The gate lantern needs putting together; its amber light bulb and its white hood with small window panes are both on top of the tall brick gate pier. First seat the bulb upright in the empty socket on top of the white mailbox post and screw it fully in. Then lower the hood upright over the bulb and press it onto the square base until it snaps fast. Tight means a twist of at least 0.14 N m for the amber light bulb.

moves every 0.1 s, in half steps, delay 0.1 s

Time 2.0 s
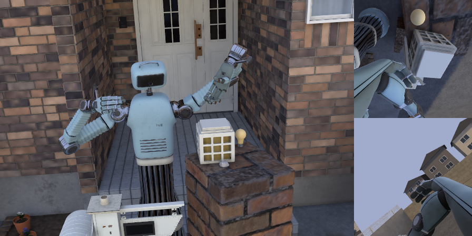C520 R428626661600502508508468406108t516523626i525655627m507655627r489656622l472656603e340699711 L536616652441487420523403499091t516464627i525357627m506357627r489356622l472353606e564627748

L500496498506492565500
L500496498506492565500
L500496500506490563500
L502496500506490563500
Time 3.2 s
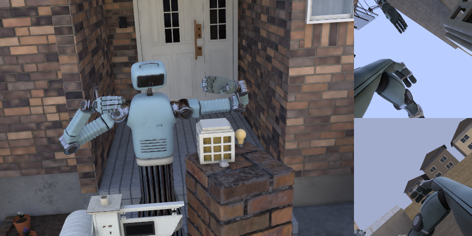C520 R428626661600502508508468406108t516523626i525655627m507655627r489656622l472656603e340699711 L543614651521468408597518516091t516464627i525357627m506357627r489356622l472353606e579670761

L513512507515484561500
L515514507517486561500
L514516509519486560500
L516518510519484560500
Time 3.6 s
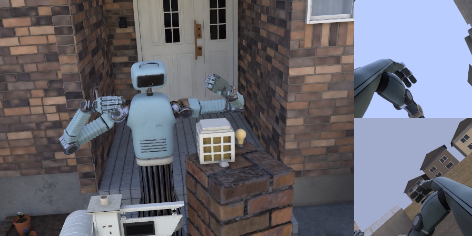C520 R428626661600502508508468406108t516523626i525655627m507655627r489656622l472656603e340699711 L546617652539491409580553529091t516464627i525357627m506357627r489356622l472353606e577674769

L516522510521484560500
L518528510522484558500
L518532512524484557500
L520534513526482557500
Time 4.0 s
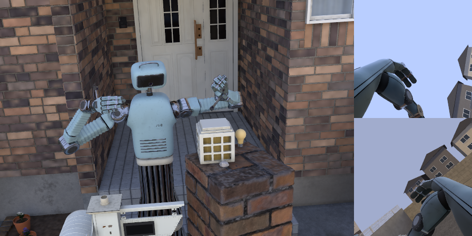C520 R428626661600502508508468406108t516523626i525655627m507655627r489656622l472656603e340700711 L551625655546530416540577549091t516464627i525357627m506357627r489356622l472353606e576669775

L519540515528480556500
L519546517529478554500
L520552519531476552500
L522554521534474549500
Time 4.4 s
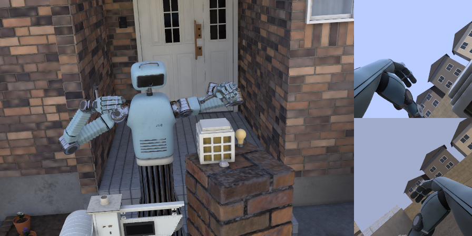C520 R428626661600502508508468406108t516523626i525655627m507655627r489656622l472656603e340700711 L555636660537564433498573569091t516464627i525357627m506357627r489356622l472353606e576665775

L522552521533472544500
L518548521530474538500
L513538515524480528500
L510526509516486518500
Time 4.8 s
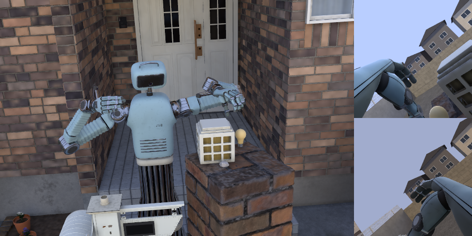C520 R428626661600502508508468406108t516523626i525655627m507655627r489656622l472656603e340699711 L558648665523587457464549579091t516464627i525357627m506357627r489356622l472353606e576659771

L505512505508492508500
L502504502
hold
hold
L503502495504500501500t500493501i500507500m500507500r500507500l500508500
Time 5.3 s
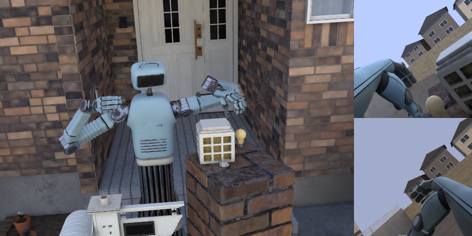C520 R428626661600502508508468406108t516523626i525655627m507655627r489656622l472656603e340699711 L559651666520591463457542580091t516464627i525357627m506357627r489356622l472353606e576657769

L507506485509500504500t500498500i500502500m500501500r500506500l500506500
L513514472514500509500t500490501i500507501m500503500r500506500l500505500
L516522458522500513500t500495500i500505500m500505500r500505500l500505500
L522528450529500515500t500495501m500505500r500505500
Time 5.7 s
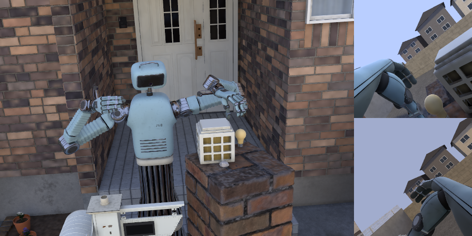C520 R428626661600502508508468406108t516523626i525655627m507655627r489656622l472656603e340699711 L560652664518593467456537582084t516460627i525361627m506360627r489361622l472360606e576654767

L525534446531500515500t500497500i500504500m500505500r500505500
L521544452527500514500t500498500i500501500m500501500l500501500
L517550463524500514500t500490501i500507501m500503500r500501500
L511546480516500510500t500499500i500502500m500503500
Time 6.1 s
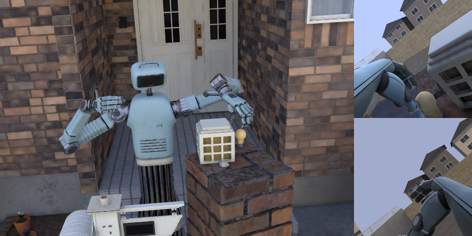C520 R428626661600502508508468406108t516523626i525655627m507655627r489656622l472656603e340699711 L564661653505599491453511588071t516454628i525367628m506366627r489368622l473365606e574646756

L506536491509500504500t500495500i500504500m500503500
L503524497t500505499i500498499
L500514500502498500500
L500506500
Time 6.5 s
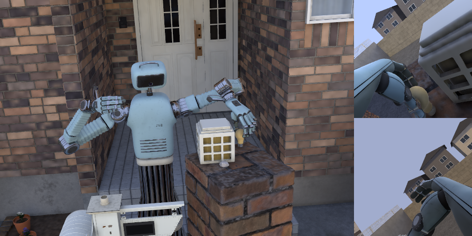C520 R428626661600502508508468406108t516523626i525655627m507655627r489656622l472656603e340699711 L566669651501600500453500588063t516449628i525371628m506368627r489368622l473365606e574644753

L500502500
hold
hold
Lt500495500i500505500m500505500r500505500l500505500
hold
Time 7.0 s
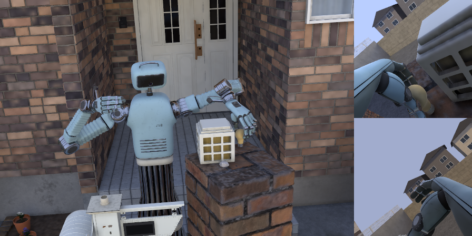C520 R428626661600502508508468406108t516523626i525655627m507655627r489656622l472656603e340699711 L566670651500600500452500588068t516453628i525369627m506369627r489368622l473365606e574644753

Lt500495500i500505500m500505500r500505500l500505500
Lt500495500i500505500m500505500r500505500l500505500
Lt500495500i500505500m500505500r500505500l500505500
Lt500495500i500505500m500505500r500505500l500505500
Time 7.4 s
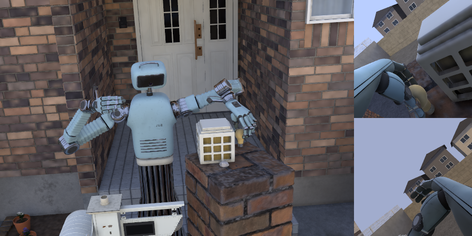C520 R428626661600502508508468406108t516523626i525655627m507655627r489656622l472656603e340699711 L566670651500600500452500588056t516447628i525375627m506375627r489374622l473372606e574644753

Lt500501500i500500501m500505500r500505500l500505500
Lt500499500i500502500m500501500r500505500l500505500
Lt500493500i500505500m500501500
Lt500487499i499508499m500502499
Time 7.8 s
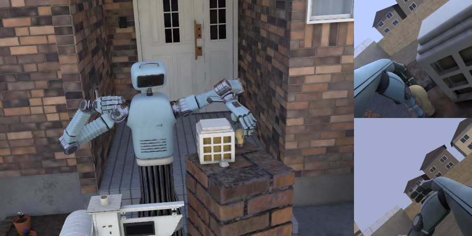C520 R428626661600502508508468406108t516523626i525655627m507655627r489656622l472656603e340699711 L566670651500600500452500588051t516446628i525377628m506379628r489381622l473378606e574644753

L500498500t500487499i499508499m500504499
L500490500t501489499i499510499m500506499r500502500l500501500
L500480500t501490499i499512499m500508499l500502500
L498466502
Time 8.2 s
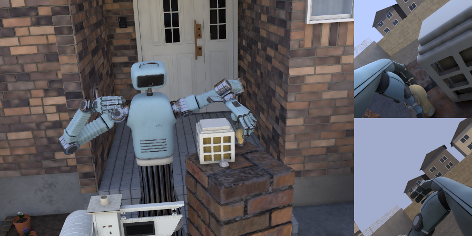C520 R428626661600502508508468406108t516523626i525655627m507655627r489656622l472656603e340699711 L566669651500600500452500588046t516440628i525378627m506377628r489383622l473380606e574644753

L498458502
L500462500
L500474500
L500488500
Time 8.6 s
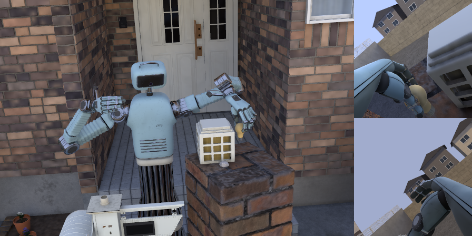C520 R428626661600502508508468406108t516523626i525655627m507655627r489656622l472656603e340699711 L566663651500600500452500588046t516441628i525378627m506378628r489384622l473382606e573642751

hold
L500498500
hold
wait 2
R492496500 L498494502496502499500
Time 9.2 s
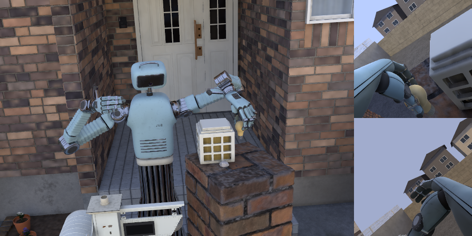C520 R428626661600502508508468406108t516523626i525655627m507655627r489656622l472656603e340699711 L566660651500600500452500588046t516441628i525378627m506378628r489384622l473382606e572642751

R482490500 L497486505492506500500
R465482500 L496472509484510498500
R451476499 L493460511478514497500
R437468498 L491452512472516496500
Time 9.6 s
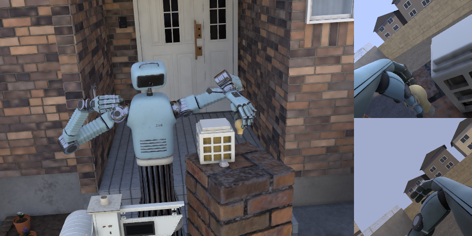C520 R426624661600502508508468406108t516523626i525655627m507655627r489656622l472656603e339699712 L565658651501600496455504589046t516441628i525378627m506378628r489384622l473382606e573644753

R429464496 L491448514470518495500
R427464496 L491446514468520495500
R429464496 L491446514468520495500
R429462496 L493448515468520495500
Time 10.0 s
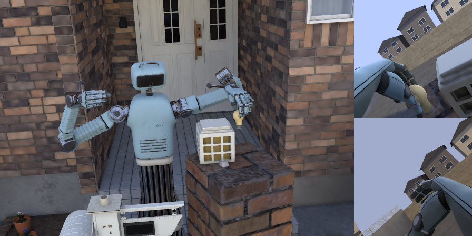C520 R411618660600503508508468405108t516523626i525655627m507655627r489656622l472656603e337697714 L564647653502597475467524591046t516441628i525378627m506378628r489384622l473382606e576651761

R427462496 L493450513468520495500
R427464496 L493450513468520495500
R427464496 L491450512468522495500
R427464496 L490452510468522497500
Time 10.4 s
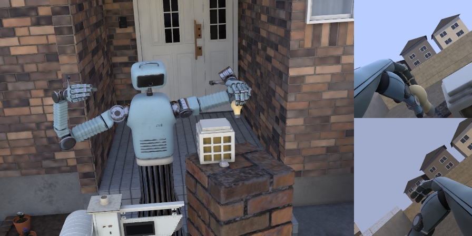C520 R394609659600503508509468406108t516523626i525655627m507655627r489656622l472656603e336693713 L562634655501586449484550585046t516441628i525378627m506378628r489384622l473382606e577659767

R431464497 L486454509468520497500
R437466496 L478456505468520497500
R445472498 L469460499468522497500
R460480497 L453468491468522497500
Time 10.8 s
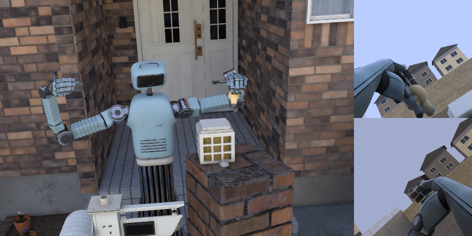C520 R380602659600503508509468406108t516523626i525655627m507655627r489656622l472656603e335685712 L559624656495574433497567574046t516441628i525378627m506378628r489384622l473382606e577666769

R476488497 L437482481472522498500
R490494500 L421502468482518500500
L409522459491512502500
L404536455497510503500
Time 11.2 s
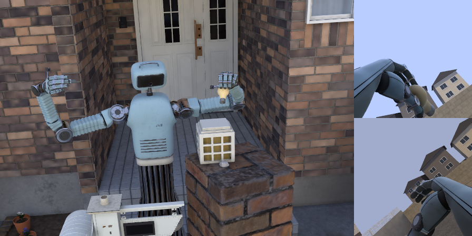C520 R372598658600503508509468406108t516523626i525655627m507655627r489656622l472656603e334682712 L544618651483557420510582556046t516441628i525378627m506378628r489384622l473382606e578667766

L405540456500508502500
L407540456502506502500
L411540457502506502500
L424534464502506502500
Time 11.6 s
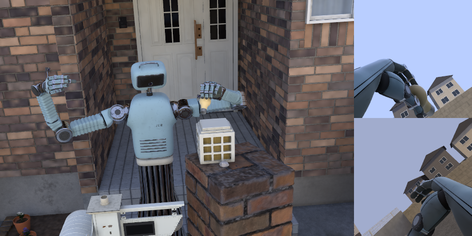C520 R372598658600502508508468406108t516523626i525655627m507655627r489656622l472656603e334682712 L526626642478556420512583555046t516441628i525378627m506378628r489384622l473382606e578664754

L439526472502504502500
L450522474502504502500
L444528469502504502500e496530419
L425536460502504502500e488574380
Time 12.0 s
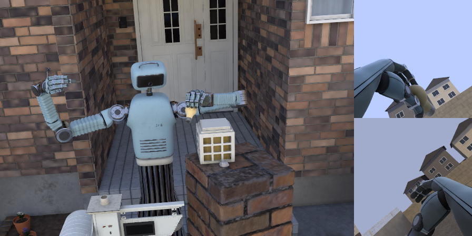C520 R372598658600502508508468406108t516523626i525655627m507655627r489656622l472656603e334682712 L508633634473556422513583555046t516441628i525378627m506378628r489384622l473382606e577658743

L408542454502506502500e473578369
L404542453502508502500
L405540456502508502500
L407540456502506502500
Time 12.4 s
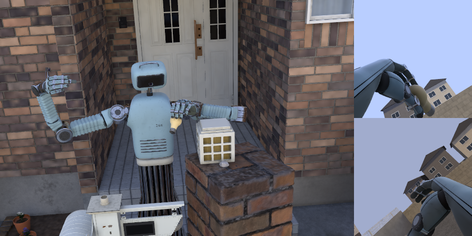C520 R372598658600502508508468406108t516523626i525655627m507655627r489656622l472656603e334682712 L490642625469556424514582555046t516441628i525378627m506378628r489384622l473382606e572673716

L409542457503506503500
L409544457503504503500e428544422
L408546461508500502500
L410546465514496501500
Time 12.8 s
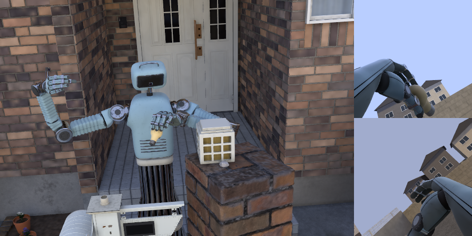C520 R372598658600502508508468406108t516523626i525655627m507655627r489656622l472656603e334682712 L469651616465557426515581556046t516441628i525378627m506378628r489384622l473382606e557685696

L411546469520488501500
L411548476527482498500
L416546481530480496500e391484440
L425540487531478497500
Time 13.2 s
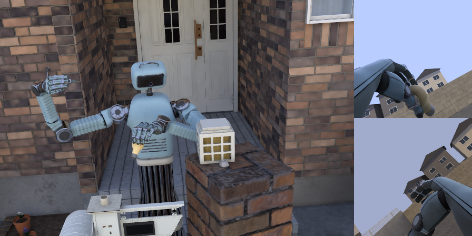C520 R372598658600502508508468406108t516523626i525655627m507655627r489656622l472656603e334682712 L451660610469566431511574566046t516441628i525378627m506378628r489384622l473382606e535689680

L436536492531476497500
L444534495530476496500
L446534496530476495500
L446532496532476495500e403460486
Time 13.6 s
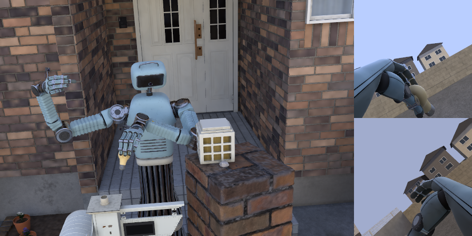C520 R372598658600502508508468406108t516523626i525655627m507655627r489656622l472656603e334682712 L435670608481581444500557582046t516441628i525378627m506378628r489384622l473382606e511684672

L444532495531478497500e401458494
L446530496530478496500e399468503
L446534496528476496500e399470512
L446540496530476496500e395464519
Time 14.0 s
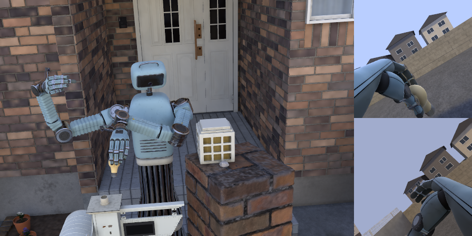C520 R372598658600502508508468406108t516523626i525655627m507655627r489656622l472656603e334682712 L422679607494593465484534593046t516441628i525378627m506378628r489384622l473382606e489677670

L444546495530478496500e400454526
L444552493528480496500e399450536
L458554495521482497500e415460538
L474552498515488499500e440480529
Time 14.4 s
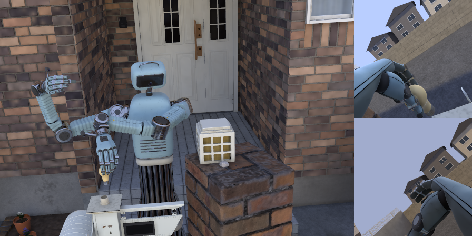C520 R372598658600502508508468406108t516523626i525655627m507655627r489656622l472656603e334682712 L410689607502599487469513594046t516441628i525378627m506378628r489384622l473382606e466667676

L488540497508494502500e469498518
L498526498e493502503
L502514498
hold
